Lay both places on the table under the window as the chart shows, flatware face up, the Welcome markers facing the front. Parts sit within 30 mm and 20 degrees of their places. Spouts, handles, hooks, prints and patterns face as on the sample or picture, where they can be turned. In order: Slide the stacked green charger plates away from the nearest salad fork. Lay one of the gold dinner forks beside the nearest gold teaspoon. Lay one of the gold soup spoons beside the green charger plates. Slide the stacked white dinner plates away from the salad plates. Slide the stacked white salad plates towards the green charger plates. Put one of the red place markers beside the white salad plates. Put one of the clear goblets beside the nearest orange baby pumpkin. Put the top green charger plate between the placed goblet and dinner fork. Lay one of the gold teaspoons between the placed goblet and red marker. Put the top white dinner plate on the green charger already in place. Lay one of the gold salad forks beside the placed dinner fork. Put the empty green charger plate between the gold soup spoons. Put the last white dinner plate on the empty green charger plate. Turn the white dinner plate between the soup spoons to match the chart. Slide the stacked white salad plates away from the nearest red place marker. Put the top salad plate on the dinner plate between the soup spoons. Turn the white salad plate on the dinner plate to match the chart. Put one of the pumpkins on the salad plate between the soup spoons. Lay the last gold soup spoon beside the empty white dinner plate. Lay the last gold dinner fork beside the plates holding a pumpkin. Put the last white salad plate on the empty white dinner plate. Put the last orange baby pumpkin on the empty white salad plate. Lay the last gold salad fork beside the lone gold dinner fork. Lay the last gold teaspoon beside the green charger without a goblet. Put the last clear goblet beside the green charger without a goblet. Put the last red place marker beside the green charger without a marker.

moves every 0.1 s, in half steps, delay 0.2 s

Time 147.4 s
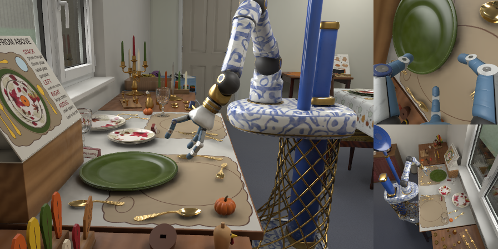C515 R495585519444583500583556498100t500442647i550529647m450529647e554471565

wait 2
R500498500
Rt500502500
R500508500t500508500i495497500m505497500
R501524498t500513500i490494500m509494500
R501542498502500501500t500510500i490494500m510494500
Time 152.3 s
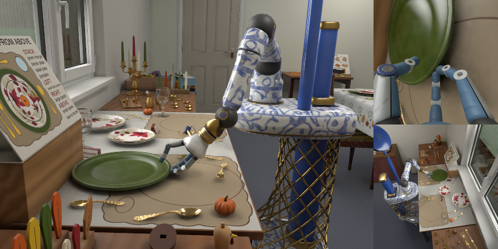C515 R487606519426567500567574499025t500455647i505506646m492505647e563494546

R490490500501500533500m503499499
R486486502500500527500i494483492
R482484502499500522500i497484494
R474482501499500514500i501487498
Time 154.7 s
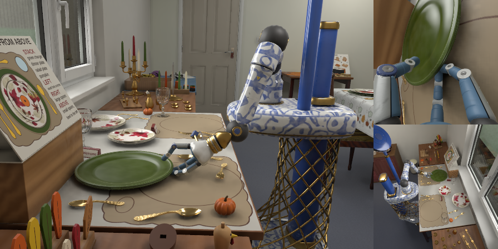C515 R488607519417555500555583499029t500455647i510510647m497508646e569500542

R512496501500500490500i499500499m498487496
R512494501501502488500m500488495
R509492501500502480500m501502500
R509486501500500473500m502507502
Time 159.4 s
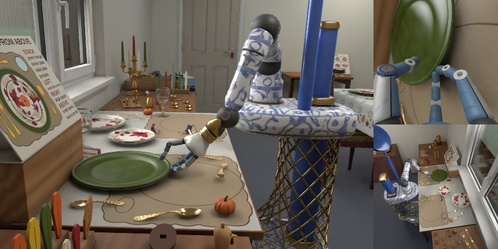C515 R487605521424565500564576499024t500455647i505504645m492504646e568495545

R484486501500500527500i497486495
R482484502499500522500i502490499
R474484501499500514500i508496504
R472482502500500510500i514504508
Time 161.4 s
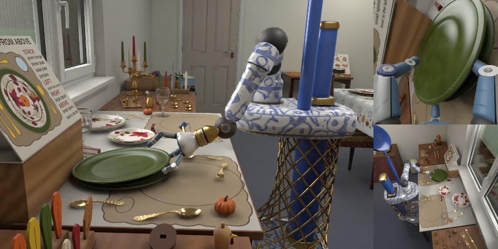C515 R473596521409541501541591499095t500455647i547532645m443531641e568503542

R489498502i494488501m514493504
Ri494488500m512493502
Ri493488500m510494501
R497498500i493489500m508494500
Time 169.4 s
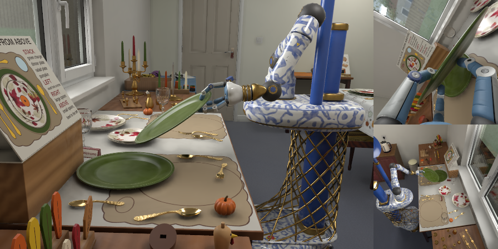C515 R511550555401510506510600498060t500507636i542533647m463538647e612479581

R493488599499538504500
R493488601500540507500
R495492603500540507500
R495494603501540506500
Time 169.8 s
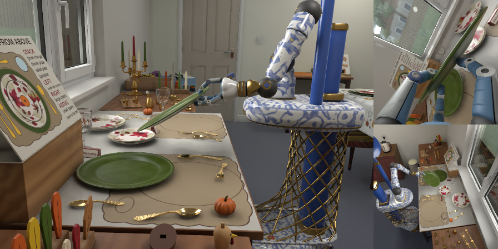C515 R509548575405511530510599495061t500507636i542533647m462538647e608476583

R492496603501540506500
R492498603501540506500e470506498
R492500603501540506500e466510495
R492502603504540505500e462514495
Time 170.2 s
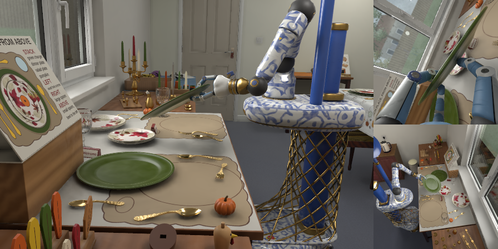C515 R508549599419511558508599492060t500507636i542533647m462538647e602475584

R492506603504540505500e457516494
R492508603504540505500e452520495
R492510603502540504500e448522497
R492512603502540504500e444524499
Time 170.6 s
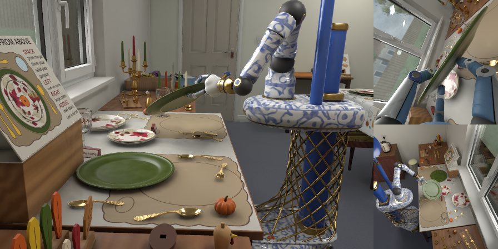C515 R507550619436511576505599490060t500507636i542532647m462538647e592477584

R492516603502540504500e437530502
R492518603505540504500e430534504
R492520603505538504500e427536509
R492520603503538502500e425538515
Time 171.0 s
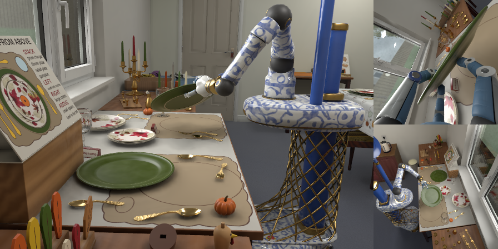C515 R506554641461512591502599488060t500507636i543532647m462538647e579482585

R492524603503538502500e422544520
R493528601503538502500e420548526
R493538591503532502500e423552528
R493548574502526501500e430556529
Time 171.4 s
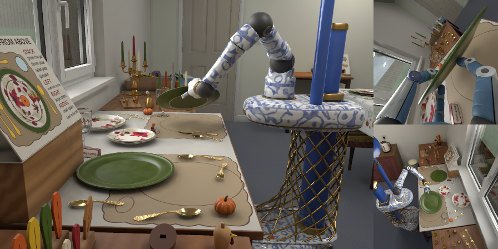C515 R505561665491512599498599487061t500508636i543533647m462538647e562490590

R497558542497516500500e450552518
R499564514494506501500e470546508
R502562494492500501500e482538502
R501558486489498502500e487528501
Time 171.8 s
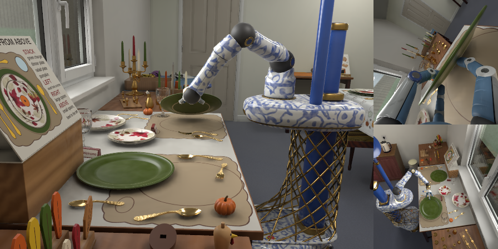C515 R504575672501517598497598483061t500509635i543532647m462538647e551499595

R502556484487498501500e489522502
R501556486487498501500e489524502
R501550488487500501500e490520503
R500544493488500499500e489518505
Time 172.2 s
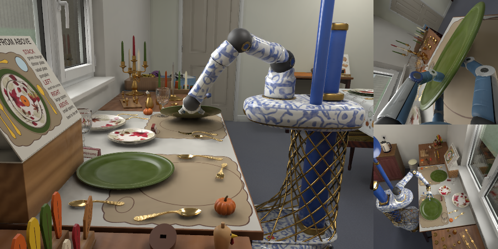C515 R504586670501526596496596474061t500512631i543529647m462534647e549503596

R501542496488498499500e488516506
R501542498490498500500e488518506
R501540498490500500500e490514507
R501534498490500500500e491514506
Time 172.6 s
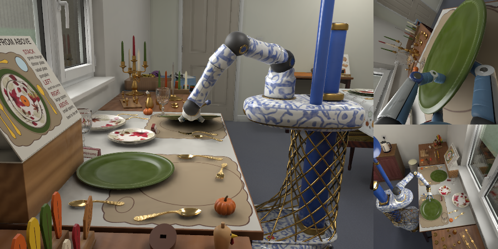C515 R504596668500535594497594465061t500515628i542527647m462532648e546506597

R501526498492500501500e492512504
R501518498m502488500e496508502
R500510500497500500500e496506502
Rt500511486e498502503
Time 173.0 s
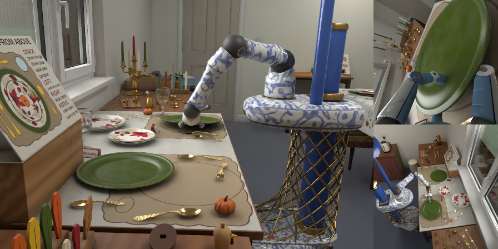C515 R504602668500540592497592460059t500514628i542527647m461528647e545509598

hold
hold
R500508503494500495500t500509489i496494499m503494500
R500514503488500496500t500503497i499497500m501497500
R501510506484500498500t500499500i501500500m499500500
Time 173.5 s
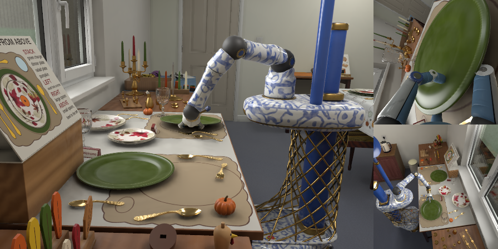C515 R504603668501540592497592460058t500513628i542526647m461528647e544509599

R502500504480500500500i502500500m498501500
R501494498477500501500t500499499i503501500m497502500
R499492492477500501500t500499498i503500500m497502500
R499488487480500500500t500490505i506501500m493502500
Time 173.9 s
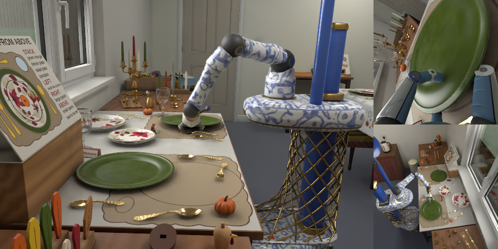C515 R504604669501550587499587450057t500509630i543528647m461528647e543504602

R499486487480500500500t500471513i512504500m487503500
R501488488480500500500t500464514i518507499m481506499
R500490490480500500500t500460510i522509498m477507498
R501492496480500500500t500468505i524510496m475508496
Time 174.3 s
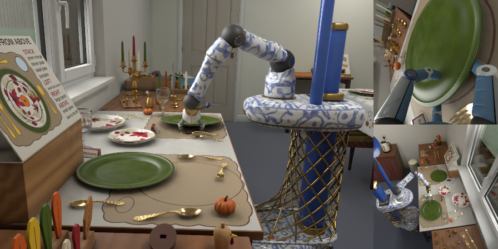C515 R504603666500560580499580440071t500490639i552532647m451533647e544495606

R500494497481502499500t500469501i521508495m476507494
R501498486488502499500t500474500i510503498m488504497
R499500470t500480500i496498503m503500502
R500496463t500483500i490496504m510497504
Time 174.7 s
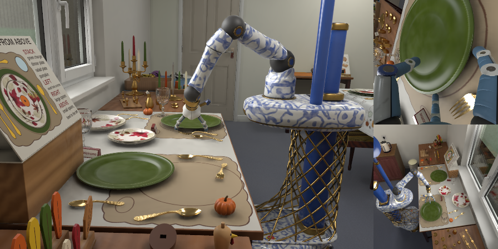C515 R504602664501570571498571430142t500443647i581545642m419544642e544488611

R500492463t500482500m509497504
R499480464496500499500i496499501
R499468467493500500500
R500460476490500500500
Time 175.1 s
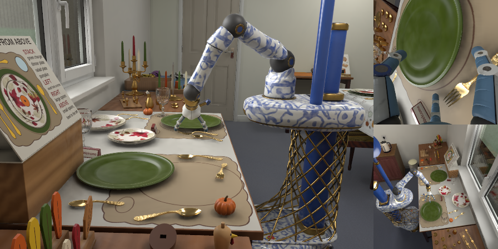C515 R504601657501571571499571429142t500422647i572541646m428541646e546487609

R500462483490500500500
R501474491
R500490497
hold
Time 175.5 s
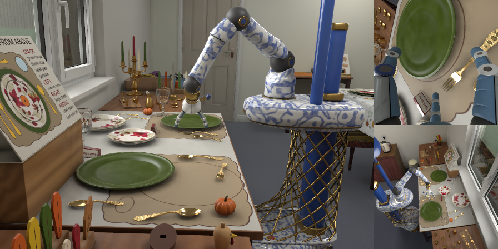C515 R504593652500575566499566425142t500418647i571541646m429541646e549479612

hold
B500499500
B504491500
B509477500
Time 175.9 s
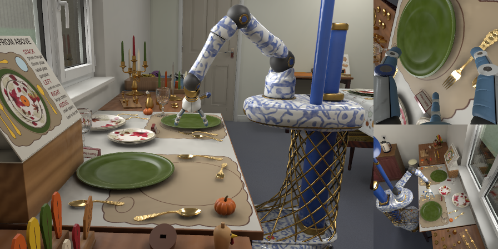C515 R504593652501575566499566425142t500418647i571541646m429541646e549479612

B514464500
B517457500
B516461501
B511472501
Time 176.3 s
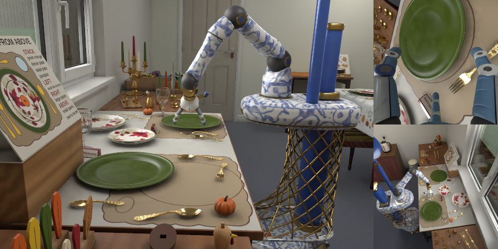C515 R500593663501575566498566425142t500418647i571541646m429541646e544479625

B504488500
hold
hold
hold
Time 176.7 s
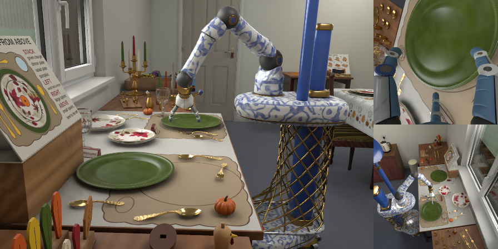C515 R496593672501575566499566425142t500418647i571541646m429541646e541479632

hold
hold
R501498498i499499501m501500500
R507496487494504501500t500506500i494496501m506497500
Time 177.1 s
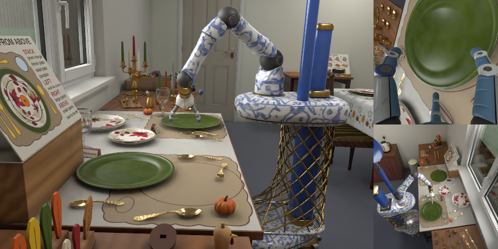C515 R496593672501575566499566425142t500418647i571541646m429541646e541479632

R513492475487508501500t500512500i489494500m510494500
R524490460480512500500i490495500m510494500
R530488448474514501500t500509499i491495499m510494499
R536486440472518502500t500506500i491495500m510494500
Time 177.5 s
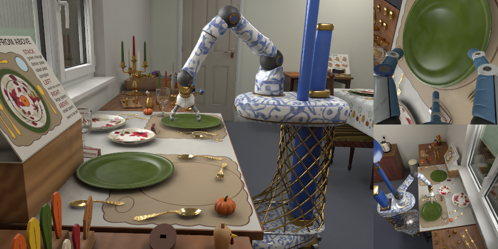C515 R498592668503579561495561421129t500427647i563536647m437536647e543475634

R537488435470518503500t500505500i490494500m510494500
R538492436469520505500t500506500i490494500m511494500
R538494436469520505500t500507500i490494500m510494500
R537496435469520505500t500508500i490494500m510494500
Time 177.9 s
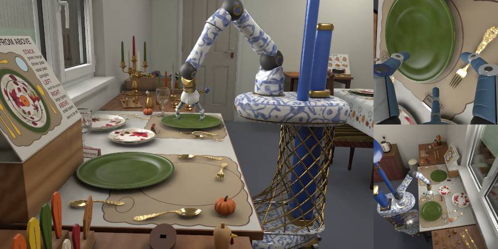C515 R506590653507591541483542411103t500437647i550529647m451528647e547467640

R537498435470518508500t500508500i490494500m510494500
R538500436470518508500t500509500i490494500m510494500
R540502438470518508500t500509500i490494500m510494500
R535506441471518509500t500509500i489494500m510494500
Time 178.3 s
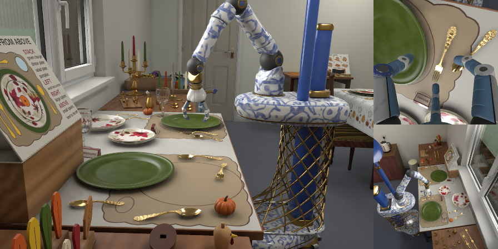C515 R514590639506598521469521407077t500447647i538522647m463521647e552461644

R531506446476516510500t500511500i489494500m511494500
R525506459483512507500t500512500i489494500m511494500
R519504470486508505500t500512500i495497500m505497500
R511502485490504503500t500513500i495497500m504498500
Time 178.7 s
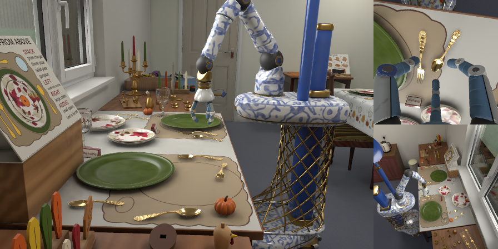C515 R520591628501600505459505409053t500458647i527516647m474515647e555458645

R504500495t500510500i499499500m501499500
Rt500506498i489494496m511494496
Rt500503500i498499500m501499500
R500504500t500504499i496498499m503498499
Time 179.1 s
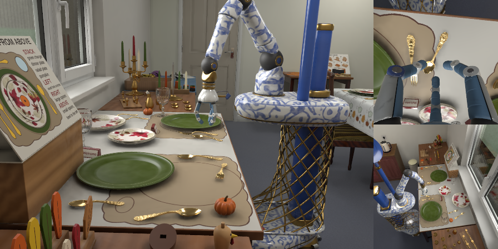C515 R522591626499600500456499410035t500473647i522513647m479512647e556458646

R500516500500498500500t500501501i503502502m496502502
R500534500500494500500t500501500i503501501m497502501
R500552500501492498500
R500564500500492500500t500501500
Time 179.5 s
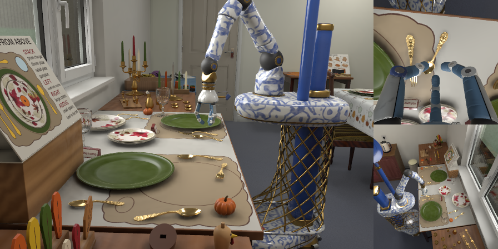C515 R522595625499600500458500409030t500476647i519511647m481511646e553460645

R500560500500494500500
R500550500
R500536500
R500526500
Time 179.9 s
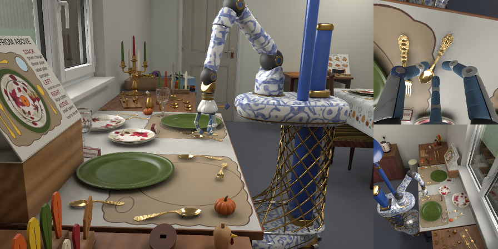C515 R522606625500600500462500408031t500476647i520511647m480512647e545469641

R500512500
hold
Ri500501500
hold
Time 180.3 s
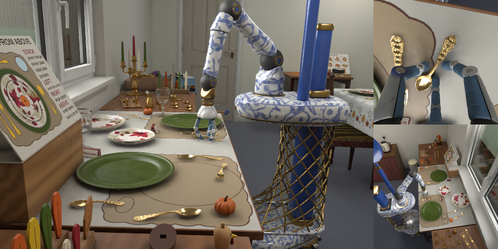C515 R521610625500600500462500408031t500477646i521511646m480512646e544471640

Rt500502500i498500500m502499500
R502500501t500504500i496499500m504498500
R502494501
R502494501t500505500i496498500m504498500
R500494503t500504500i497498500m504498500
R500498503t500504500i497498500m504498500
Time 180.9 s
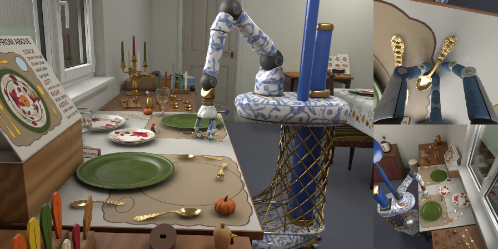C515 R522609625500600500462500408023t500481646i517510646m483510646e544470640

Rt500504500i496498500m504498500
Rt500504500i496498500m504498500
Rt500504500i496498500m504497500
Rt500499500i496497500m504497500
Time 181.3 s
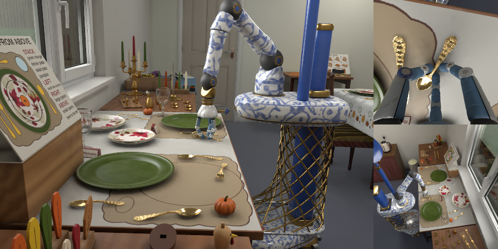C515 R522609626500600500462500408012t500486647i512508646m488508647e544470640

Rt500499500i496497500m504497500
Ri496497500m504497500
Ri496497500m505497500
Ri495497500m505497500
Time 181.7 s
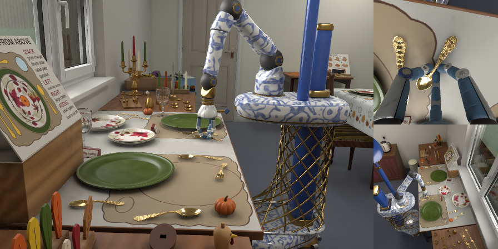C515 R522609626500600500462500408008t500485647i509506647m492505647e544470640

Rt500503499i498498499m502498499
Rt500506497i494496495m506496495
R500498500t500509496i490494493m510494493
R500486500m510494493
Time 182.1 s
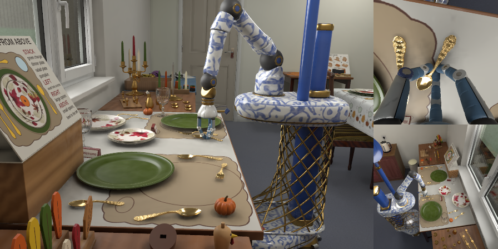C515 R522609626500600500462500408004t500485647i507504647m494504647e544470640

R500470500
R502446501
R502428501t500508496
R500430500
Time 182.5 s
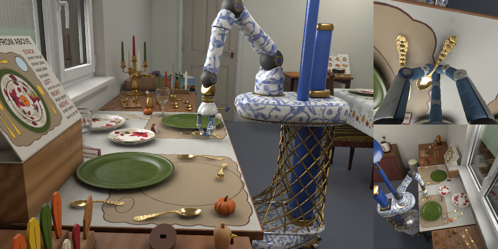C515 R522603626500600500462500408003t500486647i506504646m495504646e548465643

R500444500
R500470500
hold
hold
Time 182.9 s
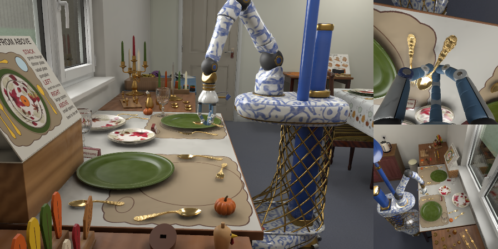C515 R522591626500600500462500408003t500486646i506504646m495504646e555458647

hold
R490496510500492500500
R480494520500484500500
R468492531500474500500
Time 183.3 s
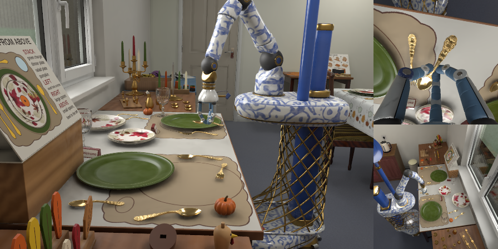C515 R521591627500600500465500406003t500486646i506504646m495504646e555458648

R461492541500468500500
R456490544500464500500
R453492548500462500500e484504535
R453492548500462500500e483506534
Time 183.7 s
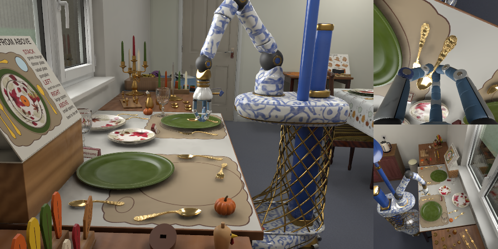C515 R514590634500600500484500401003t500486646i506504646m495504646e551458655

R455494549500462500500
R453494548499462502500
R454494546500464503500
R454496546502464501500
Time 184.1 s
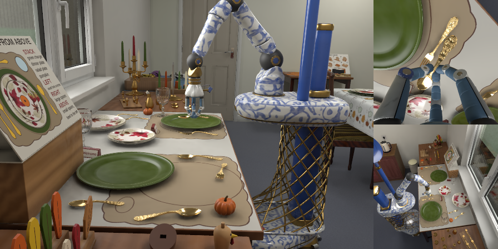C515 R503588646500600500515500401003t500486646i506504646m495504646e547460663

R454496546500462500500
R453498548500462500500
R455498549500462500500
R454500546499462502500
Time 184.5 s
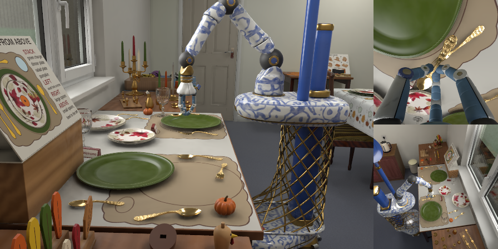C515 R494588654500600500538500408003t500486646i506504646m495504646e543463672

R454500546499462502500
R453502548502462501500
R453502548502462501500
R454504546500462500500
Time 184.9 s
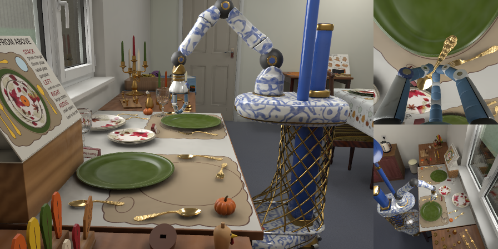C515 R484588665500600501565501424003t500486646i506504646m495504646e540467680

R455504549500462500500
R454504546499462502500
R454506546500464503500
R455508549502464501500
